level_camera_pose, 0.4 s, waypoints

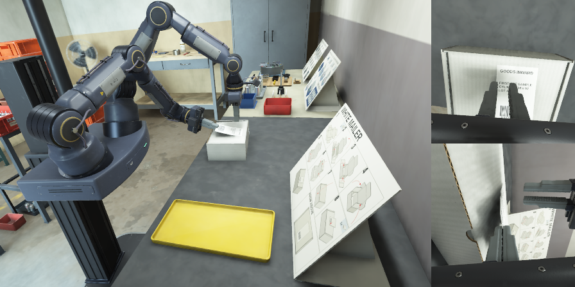R -41 433 998, 87 27 -41, 28 -96 -5, 0. L 53 403 1006, 0 100 0, -17 0 -99, 16. Base. Camera 541, -4 46 89, 100 9 0
R490608499587527459528404495000 L513601501500600500483500401016 B500500500

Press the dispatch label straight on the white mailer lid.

R489611500585533459534406495000 L512610495500600500483500401016
